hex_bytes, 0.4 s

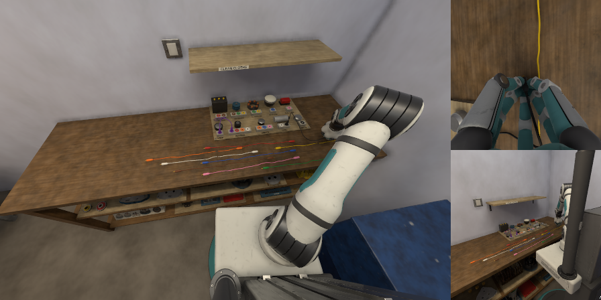R 619 691 593, 35 89 31, -67 46 -58, 5, tips 0 -18 147, 13 -2 149, 5 4 150, -5 4 150, -8 -5 147. Base. Camera 724, 0 81 58, 100 0 0

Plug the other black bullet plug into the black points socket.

80981C8838198117F3EBF8008008007EC8057F77F87F27F38008008008078017F4800800800
